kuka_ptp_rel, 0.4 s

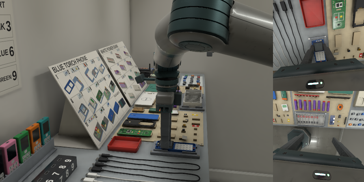R joints -10 126 18 114 124 -81 31, 451 -435 233, 0 0 -100, 0 -100 0, 128. L joints 113 36 -119 117 -80 69 -101, 533 177 28, 0 0 -100, 10 -99 0, 42. Torso joints 619. Base. Camera 358 997 412, 30 -92 -26, -95 -31 -1

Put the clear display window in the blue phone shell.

L: PTP_REL {A1 0.02, A2 0.09, A3 -0.05, A4 0.31, A5 -0.54, A6 -0.22, A7 0.39}
L: GRIP(45.6)
